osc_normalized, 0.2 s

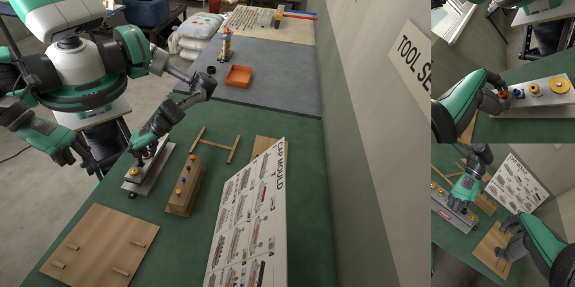R 436 -133 235, 0 1 -100, 71 70 0, 39, tips 14 20 124, 24 74 125, 6 74 125, -10 40 66, -22 39 60. L 379 66 87, -2 -1 -100, 53 85 -2, 23, tips 15 -28 124, 24 -66 125, 6 -66 125, -10 -43 56, -22 -42 51. Base. Camera 968 -104 702, -56 46 -70, 60 80 4

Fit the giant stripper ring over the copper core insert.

[0.000, 0.000, 0.000, 0.000, 0.000, 0.000, 0.19, 0.000, 0.000, 0.000, 0.000, 0.000, 0.000, 0.000, 0.000, 0.000, 0.000, 0.000, 0.000, 0.000, 0.000, 0.000, 0.000, 0.000, 0.000, 0.000, 0.000, 0.000, 0.83, -0.004, 0.046, 0.015, 0.005, -0.020, 0.009, 0.000, -0.022, 0.010, 0.000, 0.000, 0.000, 0.000, 0.000, 0.000, 0.000, 0.000, 0.000]
